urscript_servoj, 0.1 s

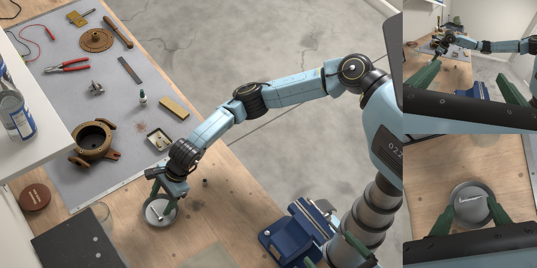R joints 54 37 -43 70 -133 74 17, 634 -344 65, 45 1 -89, 2 -100 0, 64. L joints 42 37 -21 105 120 -71 134, 428 101 317, -5 -99 -12, -100 5 2, 110. Torso joints 358. Camera 927 305 1416, -32 -48 -82, -83 56 0
servoj([0.9402, 0.6410, -0.7430, 1.2269, -2.3206, 1.2983, 0.3038]) # right
rq_move(106) # right
servoj([0.7293, 0.6387, -0.3715, 1.8346, 2.0990, -1.2402, 2.3409]) # left
rq_move(0) # left
set_torso([0.358])

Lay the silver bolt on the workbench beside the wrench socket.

servoj([0.9467, 0.6334, -0.7434, 1.2051, -2.3213, 1.2831, 0.2933]) # right
